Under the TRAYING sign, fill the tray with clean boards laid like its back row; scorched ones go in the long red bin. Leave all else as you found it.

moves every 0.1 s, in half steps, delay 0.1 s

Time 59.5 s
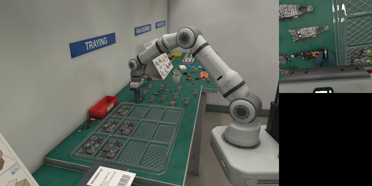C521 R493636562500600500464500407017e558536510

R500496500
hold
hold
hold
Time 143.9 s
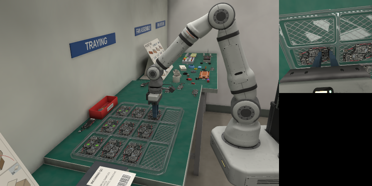C521 R517632503499600500468500405025e583512478

R540484593500560500500
R545496604501574499500
R547500609501580499500
R547500609501584499500
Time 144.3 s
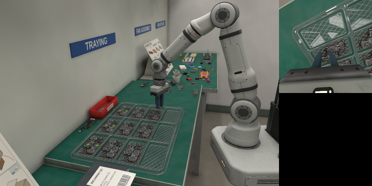C521 R524628520500600500435499424025e587511482

R548500610501586499500
R548500610501588499500
R547502609501588499500
R547502609501586499500
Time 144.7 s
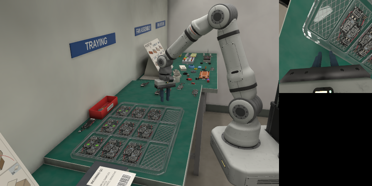C521 R534628543500600500404500473025e587513491

R547500609501586499500
R548500610501586499500
R547500609501586499500
R547500609501586499500
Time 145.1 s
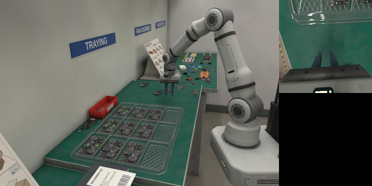C521 R543628565500600500406500533025e587517502

R547500609501586499500
R547500609501586499500
R547500609503586500500
R547500609503586500500
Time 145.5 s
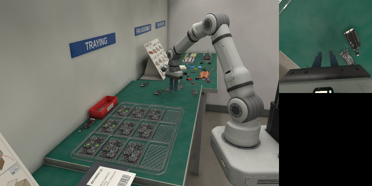C521 R553628587501600499441501581025e589523515

R547500609500586500500
R544502603500582500500
R539506588501574499500
R530510567501560499500
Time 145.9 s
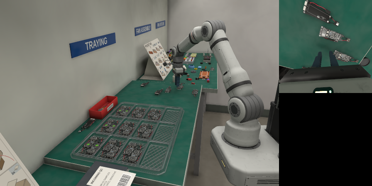C521 R562629608500600499497501600025e591532529

R520512549501544499500
R513512529501528499500
R505506512
R500500503501504501500
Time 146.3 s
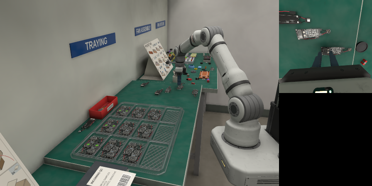C521 R567631619500600499530500595025e592539536

hold
R500500500500500500500
hold
R502506496500498500500
